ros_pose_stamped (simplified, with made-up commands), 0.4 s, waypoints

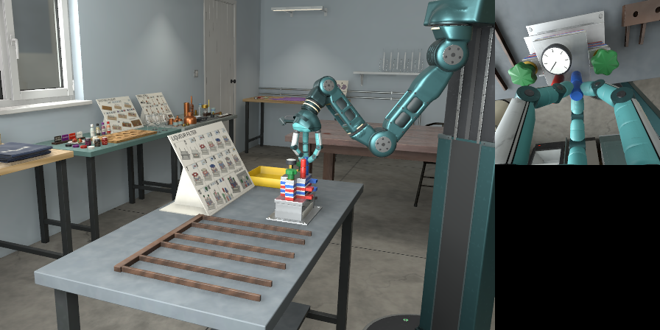R 460 -216 994, -2 2 -100, -100 4 2, 11, tips 0 -15 151, 11 7 151, -11 6 151. Base. Camera 1407 1011 1316, -49 -84 -22, -86 50 1
pose: {position: {x: 0.4603, y: -0.2157, z: 0.9944}, orientation: {x: -0.693, y: 0.721, z: 0.014, w: 0.001}}
gripper: {position: 0.0107}
thumb: {thumb_x: 0.0000, thumb_y: -0.0150, thumb_z: 0.1513}
index: {index_x: 0.0114, index_y: 0.0066, index_z: 0.1512}
middle: {middle_x: -0.0111, middle_y: 0.0064, middle_z: 0.1514}
base: {forward: 0.0000, left: 0.0000, turn_left: 0.000}

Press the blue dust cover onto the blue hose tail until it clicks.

pose: {position: {x: 0.4604, y: -0.2158, z: 0.9877}, orientation: {x: -0.693, y: 0.721, z: 0.014, w: 0.001}}
gripper: {position: 0.0142}
thumb: {thumb_x: 0.0010, thumb_y: 0.0089, thumb_z: 0.1364}
index: {index_x: -0.0146, index_y: -0.0144, index_z: 0.1292}
middle: {middle_x: 0.0140, middle_y: -0.0106, middle_z: 0.1324}
base: {forward: 0.0003, left: 0.0000, turn_left: 0.000}
